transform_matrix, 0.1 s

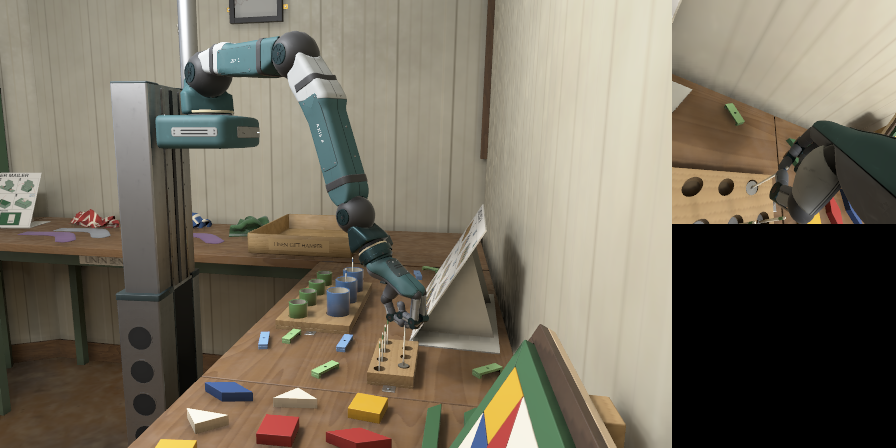R 558 -379 98, 0 0 -100, 78 -63 0, 0, tips 18 37 106, 19 51 107, 6 44 69. Base. Camera 534 -1296 456, -11 98 -17, 99 11 0
matrix: 0.627 0.779 0.004 0.558 0.779 -0.627 0.000 -0.379 0.002 0.003 -1.000 0.098; gripper: 0.000; thumb: 0.018 0.037 0.106; index: 0.019 0.051 0.107; middle: 0.006 0.044 0.069
base: 0.000 0.000 0.000

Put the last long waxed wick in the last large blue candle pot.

matrix: 0.628 0.778 0.002 0.556 0.778 -0.628 0.001 -0.376 0.001 0.001 -1.000 0.135; thumb: 0.019 0.041 0.105; index: 0.020 0.048 0.106; middle: 0.006 0.044 0.066
